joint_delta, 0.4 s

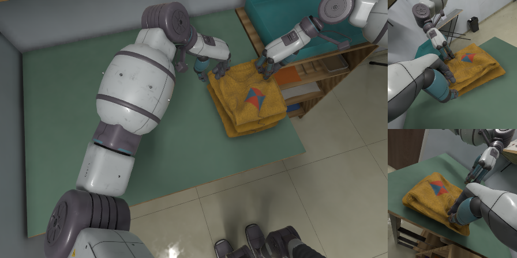R joints 64 52 -75 93 104 -51 -62, 612 -173 74, 0 8 -100, 6 99 8, 0, tips 19 49 154, 29 63 155, 5 62 154. L joints 50 28 -45 91 76 -77 -50, 642 30 119, -1 -2 -100, 0 100 -2, 22, tips 21 -37 153, 29 -79 154, 6 -79 154. Torso joints 552. Base. Camera 259 241 721, 35 -15 -93, -34 -94 2

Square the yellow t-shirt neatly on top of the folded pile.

R497503499509495504506500t506531488i500480492m501491495 L500500500500500500500499t500500500i500500500m500500500 B500500500
